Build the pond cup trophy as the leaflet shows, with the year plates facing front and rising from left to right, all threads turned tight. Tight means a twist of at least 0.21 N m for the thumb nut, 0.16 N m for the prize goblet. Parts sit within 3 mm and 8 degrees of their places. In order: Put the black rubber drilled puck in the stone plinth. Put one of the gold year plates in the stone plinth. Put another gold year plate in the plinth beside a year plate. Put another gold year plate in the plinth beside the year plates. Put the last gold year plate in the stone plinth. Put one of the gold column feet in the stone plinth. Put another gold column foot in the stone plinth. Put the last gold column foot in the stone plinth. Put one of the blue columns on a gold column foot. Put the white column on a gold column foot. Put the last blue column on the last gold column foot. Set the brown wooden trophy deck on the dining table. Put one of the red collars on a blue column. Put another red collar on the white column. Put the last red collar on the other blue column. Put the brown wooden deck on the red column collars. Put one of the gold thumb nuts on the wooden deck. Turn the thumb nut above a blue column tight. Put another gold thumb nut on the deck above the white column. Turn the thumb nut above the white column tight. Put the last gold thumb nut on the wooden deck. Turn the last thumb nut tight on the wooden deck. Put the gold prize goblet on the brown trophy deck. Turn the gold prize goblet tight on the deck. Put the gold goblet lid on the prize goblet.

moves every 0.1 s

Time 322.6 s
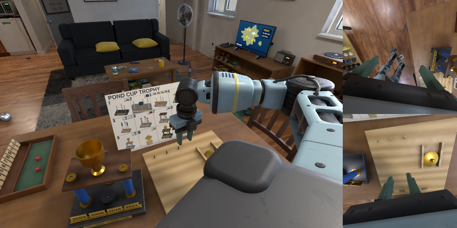C536 R516621367500600499586501552035e589555343 L413555224499600500508500600110e386523156 E454537

R549538522500502500500
R549538522500502500500
R548536521501502500500
R546535521501502500500
R539530518500502500500
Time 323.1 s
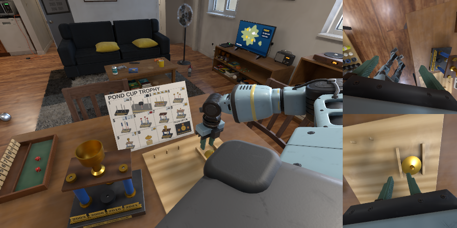C536 R542641379500600499587501549035e599554337 L413555224499600500508500600110e386523156 E454537

R528521513500502500500
R515512507
R506504502
hold
hold
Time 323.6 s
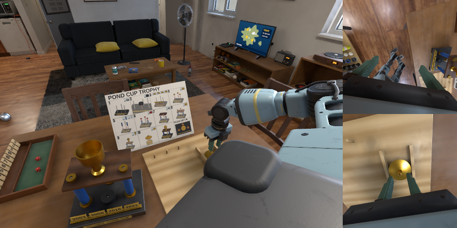C536 R551648382500600499588501547035e600555337 L413555224499600500508500600110e386523156 E454537

hold
R499506500
R500513499
R500517498
R500518499
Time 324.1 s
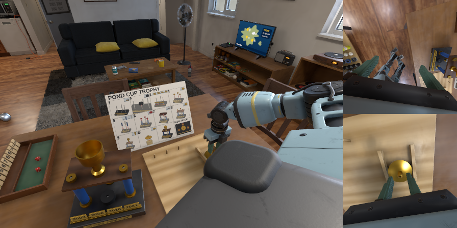C536 R550651382500600499588501547035e599556337 L413555224499600500508500600110e386523156 E454537

R500517500
R500514500
R501508500
hold
hold
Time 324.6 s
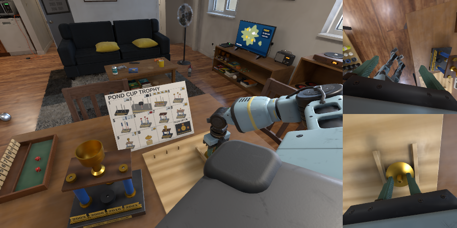C536 R551658382500600499588501547035e597559338 L413555224499600500508500600110e386523156 E454537

R499500500501500500465
hold
R500500500
hold
hold
hold
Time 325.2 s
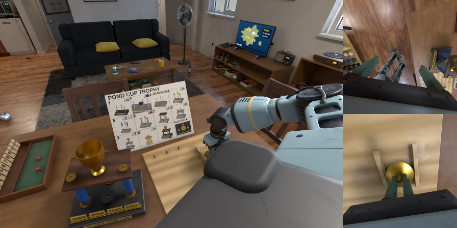C536 R551658382500600500588500547015e597559338 L413555224499600500508500600110e386523156 E454537

R500489500
R497477499
R485465494499501500500
R472459487499502500500
R462457483500503500500
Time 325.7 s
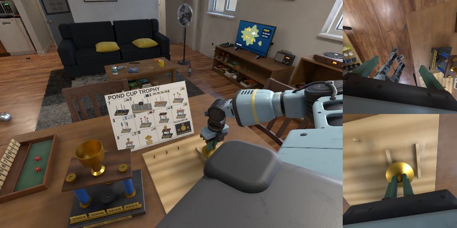C536 R546647380500600499589500546015e599555337 L413555224499600500508500600110e386523156 E454537

R455459480500503500500
R452461479499503500500e484500511
R452462479499504500500e480499513
R451462479500504500500
R451463478500503500500
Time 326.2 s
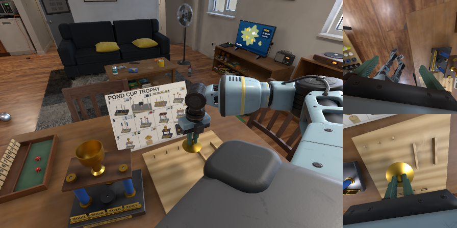C536 R519623368500600500592500540015e591555343 L413555224499600500508500600110e386523156 E454537

R452463478500503500500
R452462479500503500500
R452462479500504500500e458496516
R451462479499504500500e455492515
R452462479499503500500
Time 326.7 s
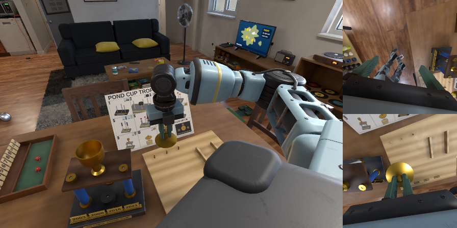C536 R493602356500600499594500534015e570553351 L413555224499600500508500600110e386523156 E454537

R452463479500503500500
R449466478500503500500
R447471476500504500500
R444479475500504501500
R442486475500503501500e442490492
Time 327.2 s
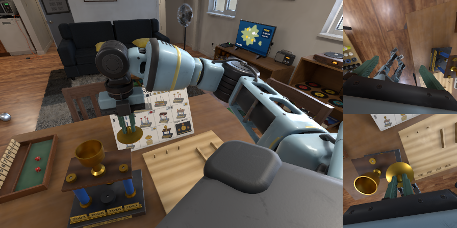C536 R466586344500600499596500527015e540549353 L413555224499600500508500600110e386523156 E454537

R444494475500503500500e444491488
R448498477501503500500e449494485
R461501482501502501500e463498487
R474500489500502501500
R488500495
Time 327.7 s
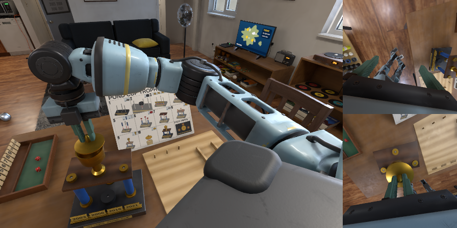C536 R443584334501600500597500523015e517546346 L413555224499600500508500600110e386523156 E454537

hold
hold
hold
R500504500
R500508500
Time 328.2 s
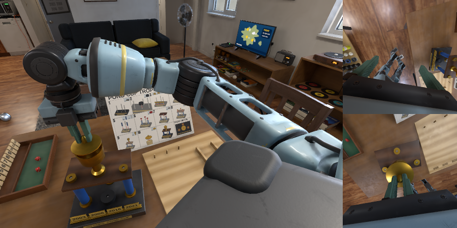C536 R441585333500600499597500522015e515546346 L413555224499600500508500600110e386523156 E454537

R500510501
R501509501
R501506500
R500502500
hold
hold
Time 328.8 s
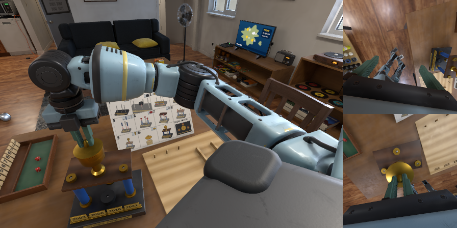C536 R441588333500600499597500522015e516548346 L413555224499600500508500600110e386523156 E454537

R500500500
R500501500501499500516
hold
R500501499500500500500
hold
R500500500
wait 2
